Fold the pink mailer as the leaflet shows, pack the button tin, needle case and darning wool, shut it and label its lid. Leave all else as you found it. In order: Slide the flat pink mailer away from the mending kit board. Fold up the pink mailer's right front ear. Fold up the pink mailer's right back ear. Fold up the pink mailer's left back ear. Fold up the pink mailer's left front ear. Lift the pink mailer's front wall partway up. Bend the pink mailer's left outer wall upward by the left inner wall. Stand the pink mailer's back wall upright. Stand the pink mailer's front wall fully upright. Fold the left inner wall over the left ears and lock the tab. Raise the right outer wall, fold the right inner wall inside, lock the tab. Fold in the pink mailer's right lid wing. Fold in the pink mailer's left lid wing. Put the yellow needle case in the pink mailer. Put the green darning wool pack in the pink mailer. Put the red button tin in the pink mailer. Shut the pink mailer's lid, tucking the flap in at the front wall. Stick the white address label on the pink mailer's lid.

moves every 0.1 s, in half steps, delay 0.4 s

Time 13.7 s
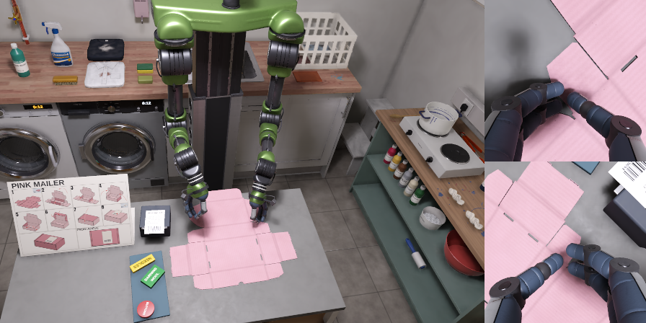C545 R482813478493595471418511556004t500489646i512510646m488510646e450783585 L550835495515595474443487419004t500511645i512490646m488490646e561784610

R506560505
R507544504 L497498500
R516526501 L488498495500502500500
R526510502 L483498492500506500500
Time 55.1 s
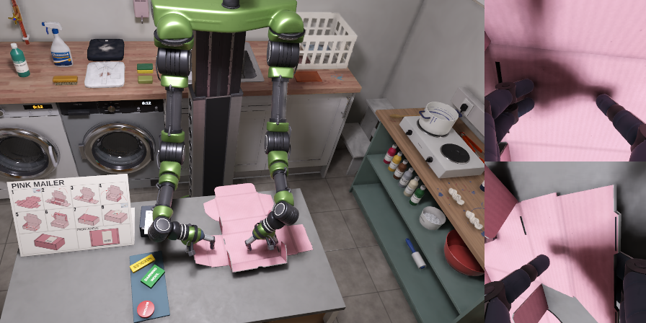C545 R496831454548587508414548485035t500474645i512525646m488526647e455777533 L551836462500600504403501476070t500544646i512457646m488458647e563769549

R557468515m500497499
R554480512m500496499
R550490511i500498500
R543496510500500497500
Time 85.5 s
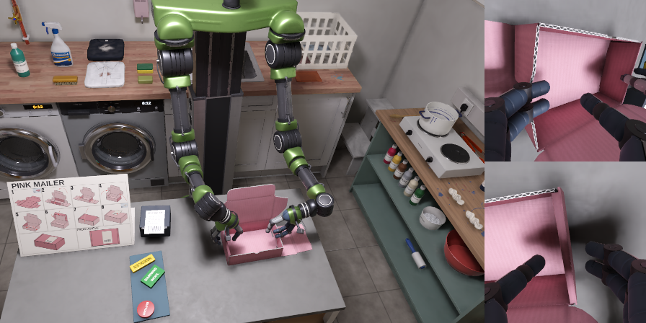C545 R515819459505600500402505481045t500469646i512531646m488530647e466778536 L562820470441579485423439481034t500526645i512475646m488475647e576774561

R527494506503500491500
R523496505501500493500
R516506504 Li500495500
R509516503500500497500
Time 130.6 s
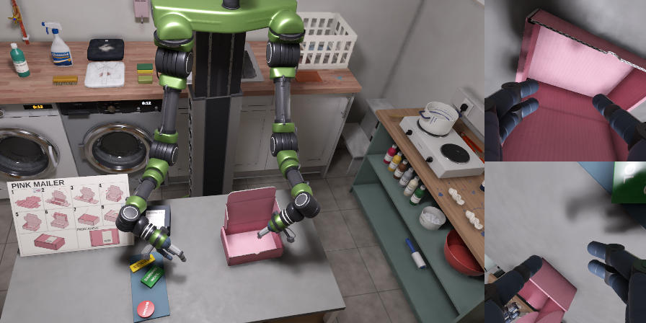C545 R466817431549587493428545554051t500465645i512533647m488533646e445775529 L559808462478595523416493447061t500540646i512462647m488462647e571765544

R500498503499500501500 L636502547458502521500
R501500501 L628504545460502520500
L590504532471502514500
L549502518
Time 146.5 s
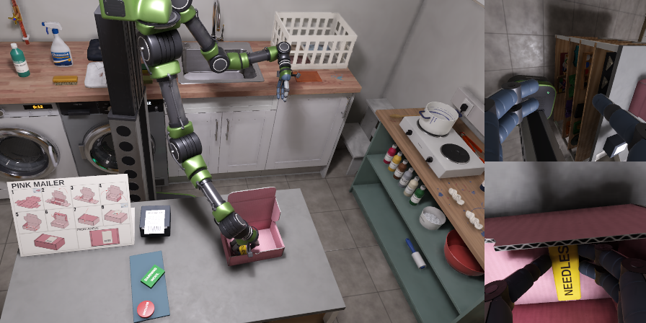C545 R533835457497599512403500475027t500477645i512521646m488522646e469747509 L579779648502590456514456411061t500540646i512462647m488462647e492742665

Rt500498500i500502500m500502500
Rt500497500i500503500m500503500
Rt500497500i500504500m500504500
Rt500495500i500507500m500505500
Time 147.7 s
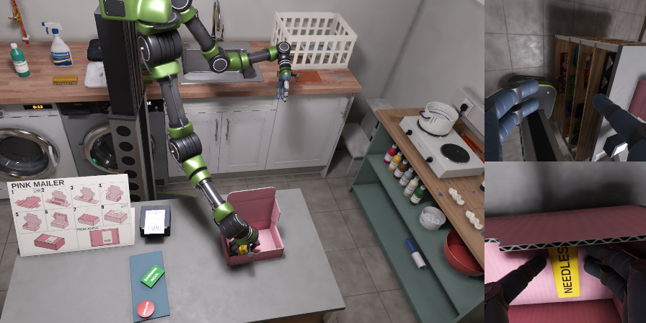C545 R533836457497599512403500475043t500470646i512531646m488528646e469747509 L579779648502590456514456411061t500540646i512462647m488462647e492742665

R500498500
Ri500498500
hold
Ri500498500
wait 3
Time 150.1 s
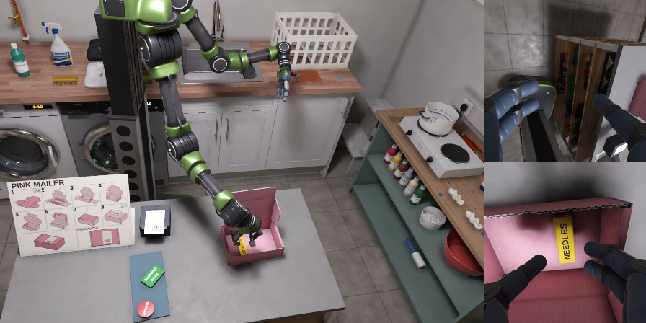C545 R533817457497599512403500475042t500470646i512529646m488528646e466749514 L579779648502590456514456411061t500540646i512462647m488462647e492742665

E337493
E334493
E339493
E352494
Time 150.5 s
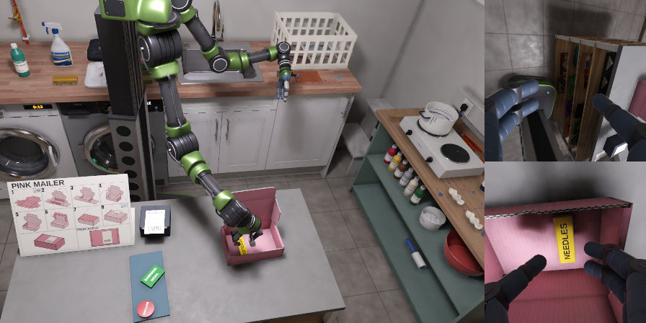C545 R533817457497599512403500475042t500470646i512529646m488528646e466749514 L579779648502590456514456411061t500540646i512462647m488462647e492742665

E373495
E399496
E431497
hold
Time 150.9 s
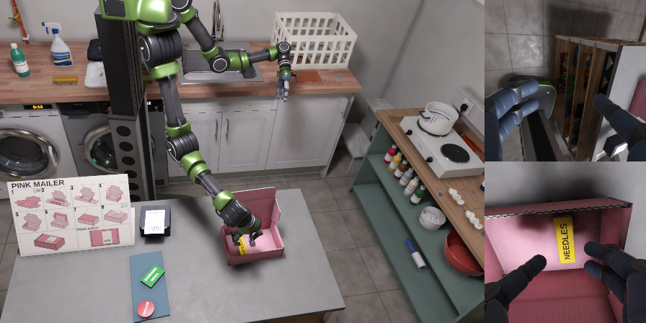C545 R533817457497599512403500475042t500470646i512529646m488528646e466749514 L579779648502590456514456411061t500540646i512462647m488462647e492742665

hold
hold
hold
hold
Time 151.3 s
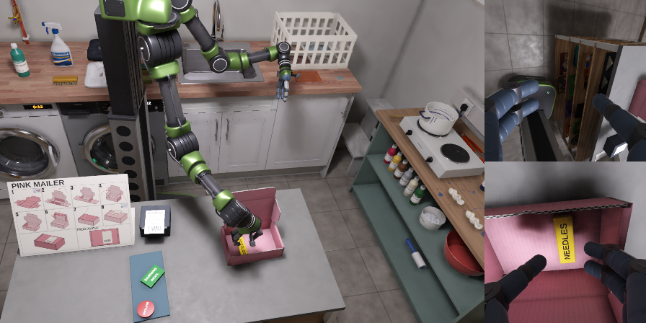C545 R533817457497599512403500475042t500470646i512529646m488528646e466749514 L579779648502590456514456411061t500540646i512462647m488462647e492742665

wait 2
R456498486498510499500t500493500i500506500m500507500
R415496471496520499500t500485500i500515500m500515500
R381498459494530498500t500484500i500516500m500517500
R370498455492532499500m500512500
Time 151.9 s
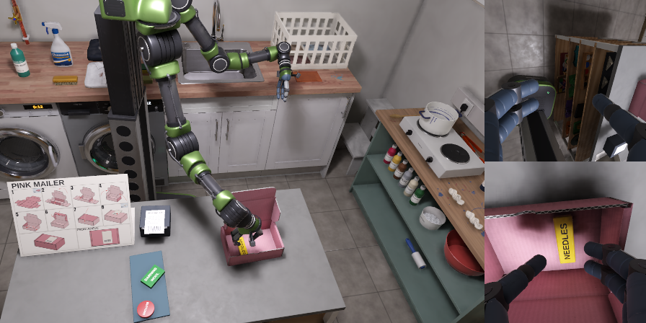C545 R533817457497599512403500475042t500470646i512529646m488528646e466749514 L579779648502590456514456411061t500540646i512462647m488462647e492742665

R368502454494534500500
R368504454494534500500
R370506453495534502500
R370508453495534502500
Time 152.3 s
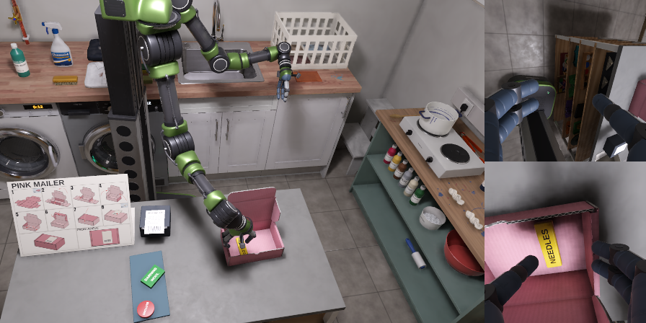C545 R520816452499599510401500487069t500456646i512542647m488542647e458752518 L579779648502590456514456411061t500540646i512462647m488462647e492742665

R370510453495534502500
R370508453495534502500
R370508453495534502500
R370508453495534502500
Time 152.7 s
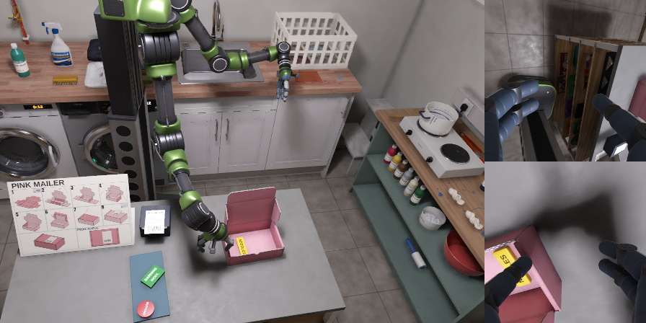C545 R499817444501600507400500506075t500453646i512545646m488546647e451753522 L579779648502590456514456411061t500540646i512462647m488462647e492742665

R370508453495534502500
R370506453495532502500
R370506455494532504500
R378504455494532504500
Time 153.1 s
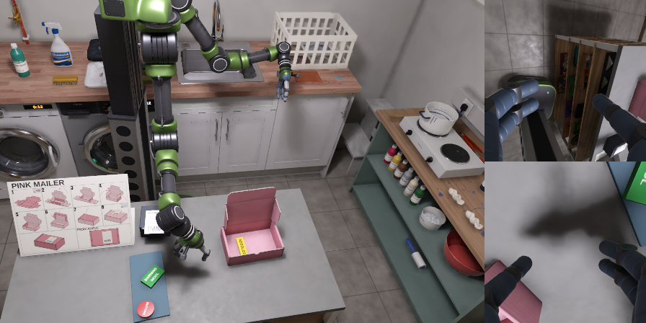C545 R478819435501600504403500526075t500453646i512546646m488546647e447754522 L579779648502590456514456411061t500540646i512462647m488462647e492742665

R411504470
R452502485499512502500
hold
hold
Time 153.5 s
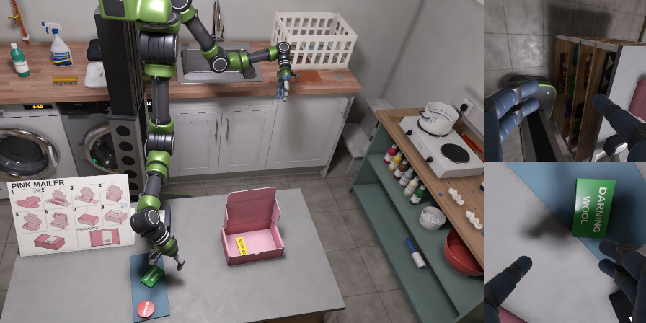C545 R456820427501600501410500544075t500453646i512546646m488546647e444753519 L579779648502590456514456411061t500540646i512462647m488462647e492742665

hold
hold
R497516501
R496534499
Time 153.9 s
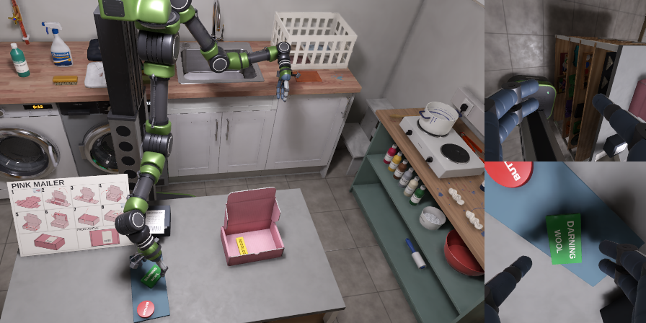C545 R448821424500600501414500550075t500453646i512546646m488546647e442753518 L579779648502590456514456411061t500540646i512462647m488462647e492742665

R496548499
R496552499498502499500
R496552499
R496550499
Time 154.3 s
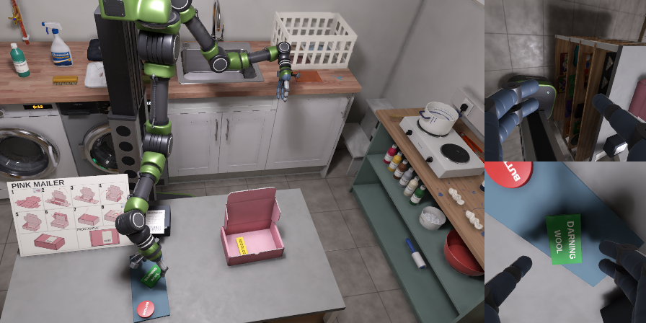C545 R448822424500600501414499550075t500453646i512546646m488546647e442752517 L579779648502590456514456411061t500540646i512462647m488462647e492742665

R496534499
R497518501
hold
hold
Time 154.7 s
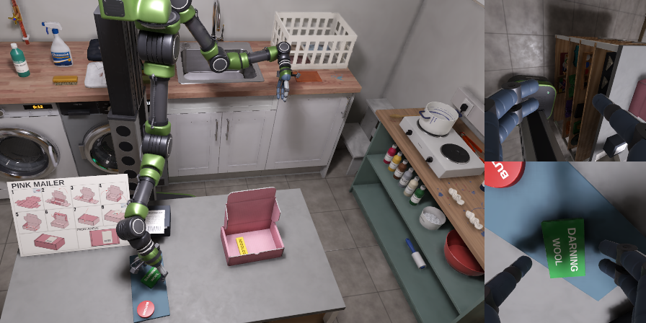C545 R447831424500600500414500551075t500453646i512546646m488546647e442752515 L579779648502590456514456411061t500540646i512462647m488462647e492742665

hold
hold
Rt500508500i500491500m500492500
Rt500511500i500488500m500488500
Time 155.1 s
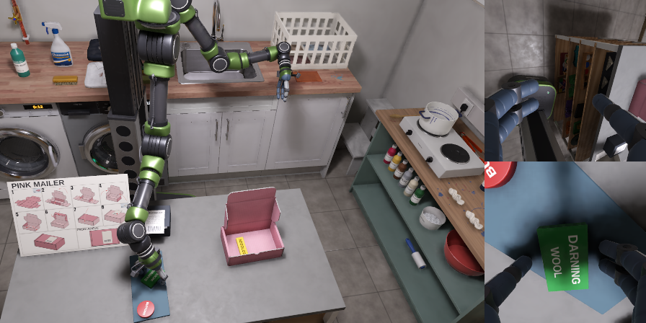C545 R447834423500600500414500551075t500453646i512546646m488546647e442752514 L579779648502590456514456411061t500540646i512462647m488462647e492742665

Rt500511500i500488500m500488500
Rt500512500i500488500m500488500
Rt500505500i500497500m500496500
Rt500505499i500497500m500497500
Rt500507498i500495499m500495499
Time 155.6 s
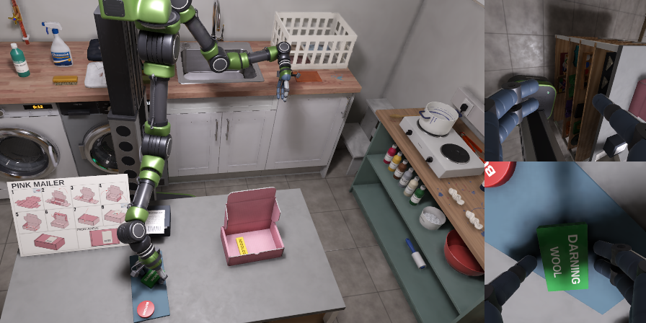C545 R447834424500600500414500551056t500462646i512536647m488536647e442752514 L579779648502590456514456411061t500540646i512462647m488462647e492742665

Rt500509498i500493499m500493499
hold
Rt500508498i500491498m500492498
hold
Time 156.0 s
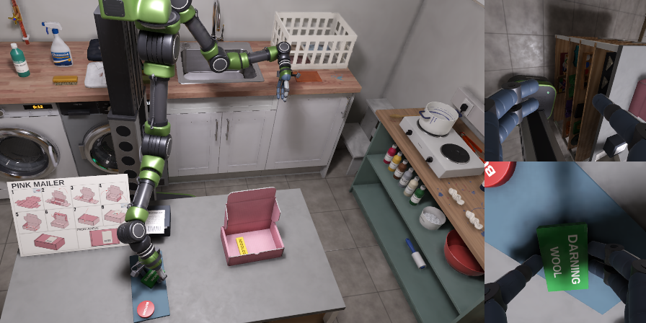C545 R447834424500600500414500551047t500468645i512532647m488532647e442752514 L579779648502590456514456411061t500540646i512462647m488462647e492742665

hold
Rm500493499
hold
hold
hold
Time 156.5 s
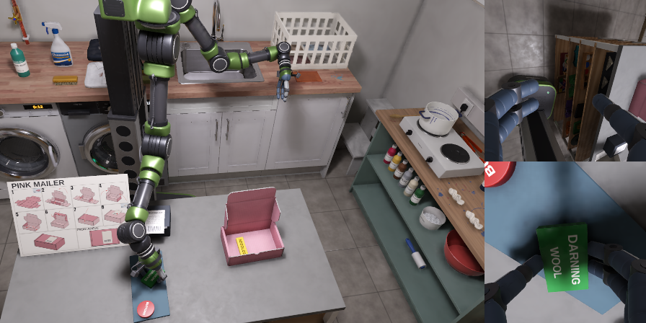C545 R447834424500600500414500551046t500468645i512531646m488531646e442752514 L579779648502590456514456411061t500540646i512462647m488462647e492742665

R497490501
R497474501
R499458502
R499448502
R500456500
R498472499
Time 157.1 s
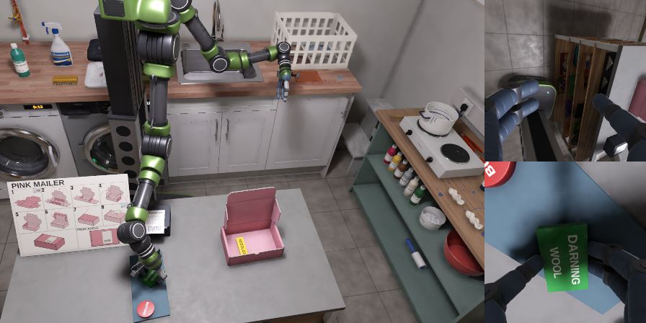C545 R447834424500600500414500551046t500468645i512531646m488531646e442752514 L579779648502590456514456411061t500540646i512462647m488462647e492742665

R497488501
hold
R497498501
hold
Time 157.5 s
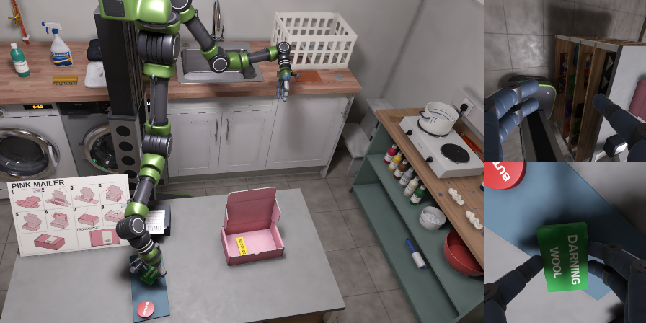C545 R447826424500600500414500551046t500468645i512531646m488531646e442752516 L579779648502590456514456411061t500540646i512462647m488462647e492742665

R505496504500498500500
R539492516503490499500
R578486531503482499500
R608482542504476499500
R621478548504472499500
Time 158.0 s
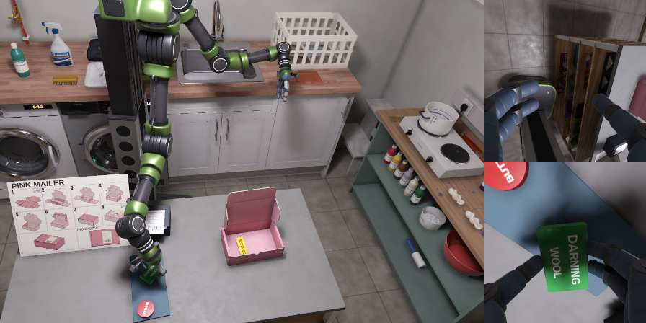C545 R447826424500600500414500551046t500468645i512531646m488531646e442752517 L579779648502590456514456411061t500540646i512462647m488462647e492742665

R623478549504472499500
R623478549505472498500
R623478547505472498500
R623478547505472498500
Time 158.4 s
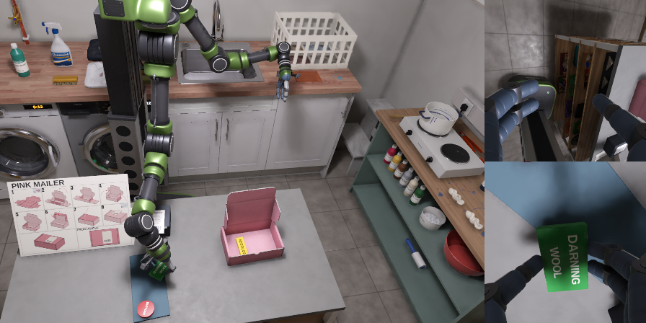C545 R460824428500600501409499542046t500468645i512531646m488531646e445753520 L579779648502590456514456411061t500540646i512462647m488462647e492742665

R623478547505472498500
R623478547505472498500
R623476547503472497500
R623476547503474497500
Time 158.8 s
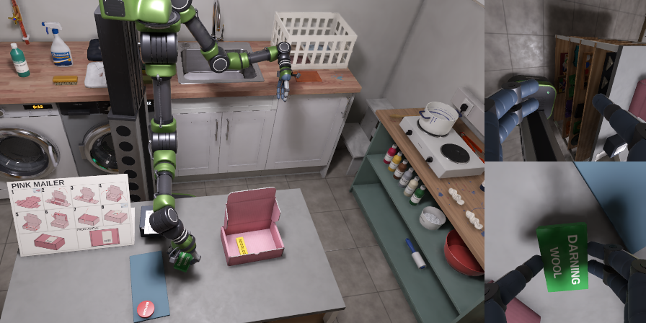C545 R481820436499600504404498527046t500468645i512531646m488531646e449754523 L579779648502590456514456411061t500540646i512462647m488462647e492742665

R623476547503474497500
R623476547505474498500
R623476549505474498500
R623478549505476498500
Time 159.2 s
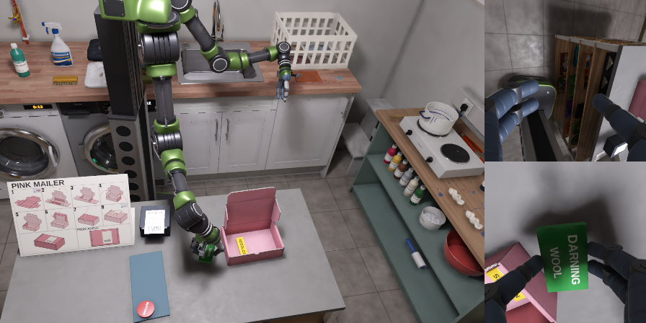C545 R502817444499600506401498511046t500468645i512531646m488531646e453753522 L579779648502590456514456411061t500540646i512462647m488462647e492742665

R622482551505476498500
R619490552505476498500
R604502547505478498500
R582514538504480499500
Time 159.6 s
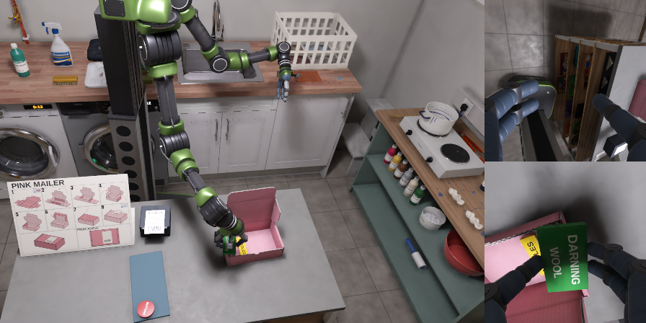C545 R523813452498600508400499496046t500468645i512531646m488531646e460751518 L579779648502590456514456411061t500540646i512462647m488462647e492742665

R554528526503486499500
R531536515501490498500
R512546507501494498500
R503556503
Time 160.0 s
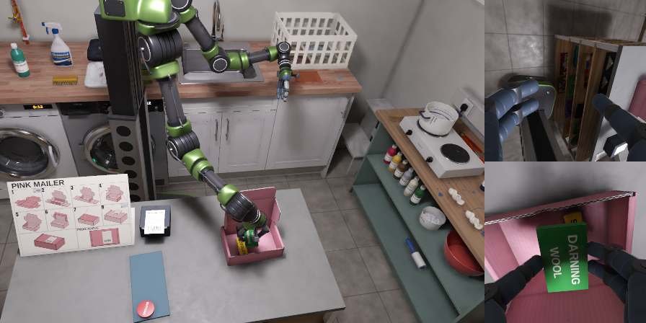C545 R542812460497599511402499482046t500468645i512531646m488531646e470748514 L579779648502590456514456411061t500540646i512462647m488462647e492742665

R499572502500498500500
R497586501500498500500
R497578501
R497558501
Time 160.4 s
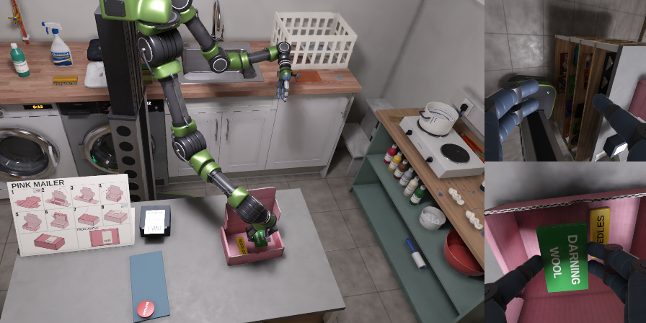C545 R548819462497599512403500477046t500468645i512531646m488531646e473746512 L579779648502590456514456411061t500540646i512462647m488462647e492742665

R497532501
hold
hold
hold
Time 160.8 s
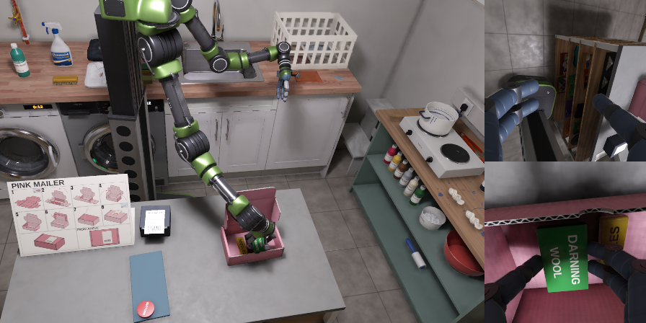C545 R548832462497599512403500476046t500468645i512531646m488531646e477744508 L579779648502590456514456411061t500540646i512462647m488462647e492742665

hold
Rt500504499i500496499m500496499
Rt500499500i500499500m500499500
Rt500499500i500502500m500502500
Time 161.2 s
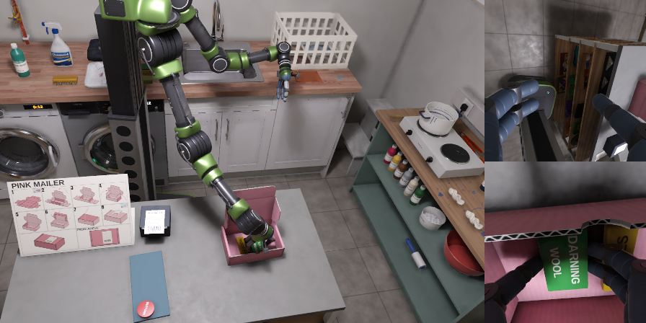C545 R548835462497599512403500476046t500468645i512531646m488531646e478743507 L579779648502590456514456411061t500540646i512462647m488462647e492742665

Rt500498500i500503500m500503500
Rt500497500i500504500m500504500
Rt500492500i500508500m500508500
Ri500508500m500508500
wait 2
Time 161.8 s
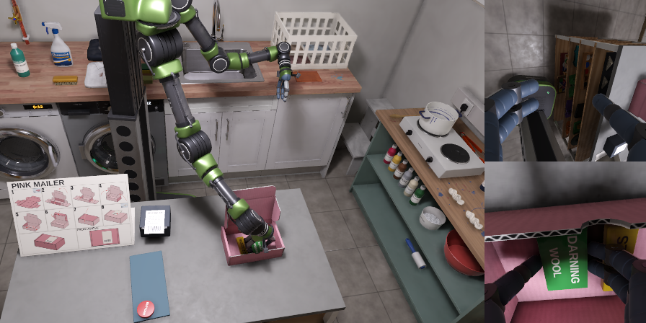C545 R548835462497599512403500476050t500465645i512533646m488533647e478743507 L579779648502590456514456411061t500540646i512462647m488462647e492742665

hold
hold
hold
R497462501
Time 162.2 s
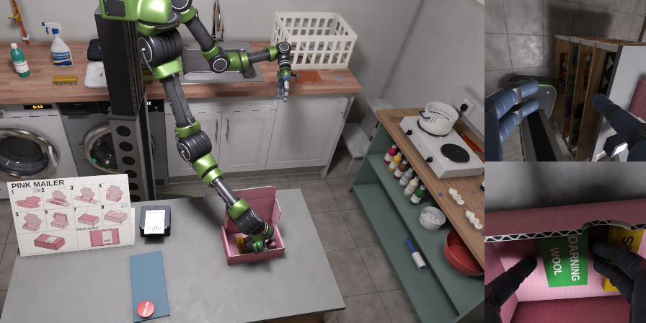C545 R548835462497599512403500476065t500458645i512540646m488541647e478743507 L579779648502590456514456411061t500540646i512462647m488462647e492742665

R497424501
R497396501
R497392501
R497422501
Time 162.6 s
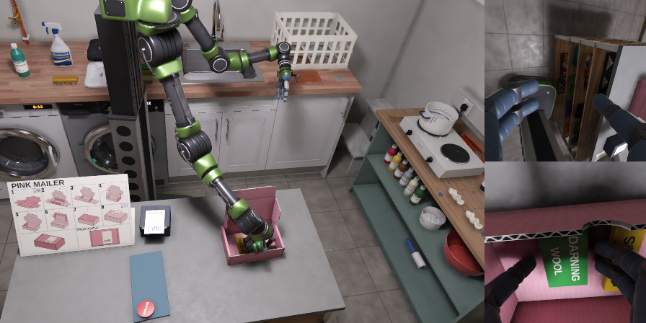C545 R548834462497599512403500476066t500458645i512541646m488541646e477744508 L579779648502590456514456411061t500540646i512462647m488462647e492742665

R497456501
hold
hold
hold
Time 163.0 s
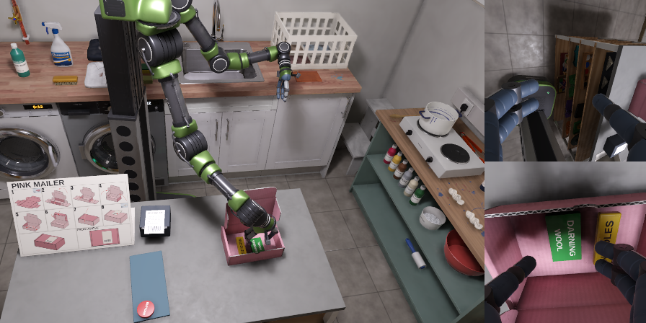C545 R548818462497599511403500476066t500458645i512541646m488541646e473747512 L579779648502590456514456411061t500540646i512462647m488462647e492742665

hold
R465500479498516499500t500494500i500505500m500505500
R433500456497530501500
R407502440497542501500
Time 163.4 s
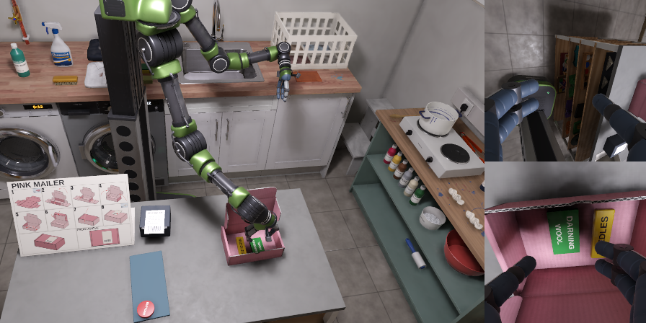C545 R548816462497599512403500476066t500458645i512541646m488541646e473747512 L579779648502590456514456411061t500540646i512462647m488462647e492742665

R398500435497544503500
R397502433495546502500
R397502433495546502500m500501500
R399504433495546502500
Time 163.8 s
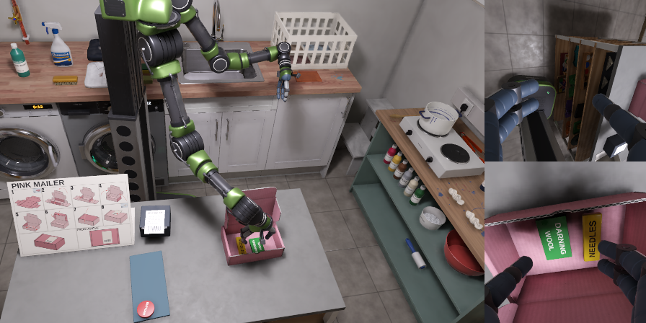C545 R540816456498599511401499489075t500453645i512545646m488545647e468748513 L579779648502590456514456411061t500540646i512462647m488462647e492742665

R399504433495546502500
R397504433497546503500
R397504433497548503500
R398504431497548503500
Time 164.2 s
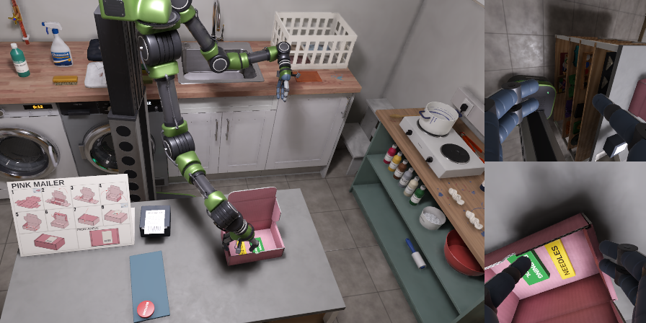C545 R523817445500600509401498515076t500452645i512546646m488546646e461751515 L579779648502590456514456411061t500540646i512462647m488462647e492742665

R397504433497546503500
R397504433495546502500
R397502433495546502500
R397502433495546502500
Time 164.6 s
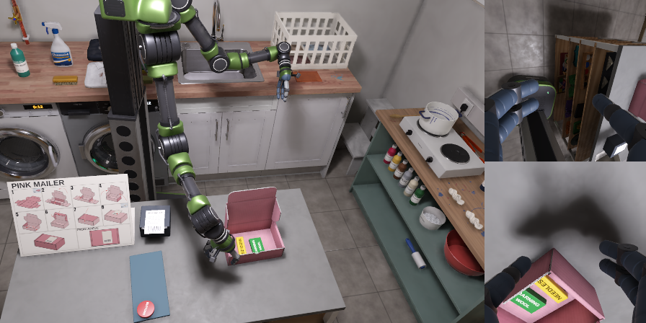C545 R507818433501600508409497542076t500452645i512546646m488546646e456751515 L579779648502590456514456411061t500540646i512462647m488462647e492742665

R397502433497546503500
R399504433497546503500
R399504433497546503500
R397502433497546503500
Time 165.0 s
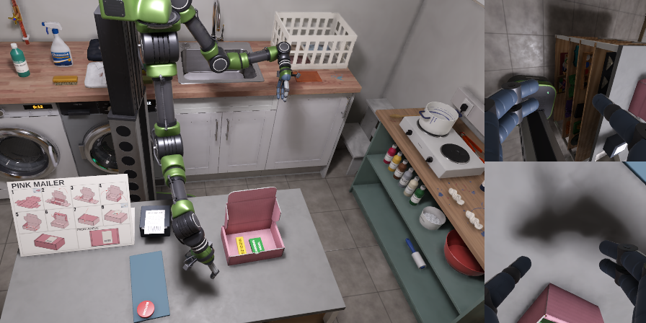C545 R490819422502600506423498564076t500452645i512546646m488546646e453751513 L579779648502590456514456411061t500540646i512462647m488462647e492742665

R397502433495546502500
R397502433495546502500
R397504433495546502500
R395502432496546505500
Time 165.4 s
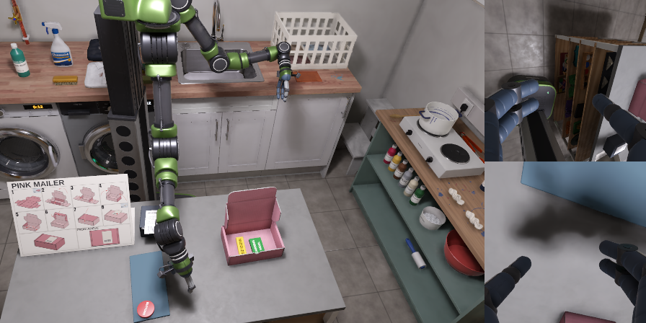C545 R473820410502600504443498582076t500452645i512546646m488546646e450749507 L579779648502590456514456411061t500540646i512462647m488462647e492742665

R400502436496544505500
R429500455497532503500
R462498476
hold
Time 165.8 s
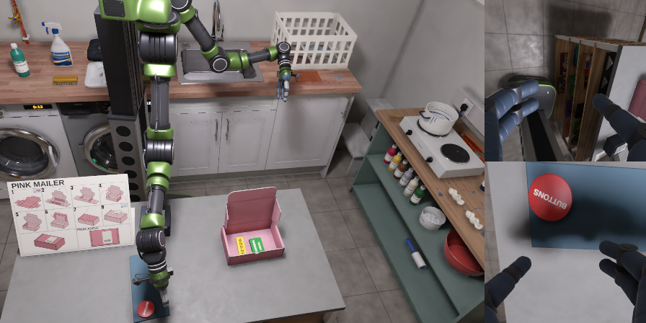C545 R456820398501600502467499594076t500452645i512546646m488546646e446746498 L579779648502590456514456411061t500540646i512462647m488462647e492742665

hold
R499498504
hold
hold
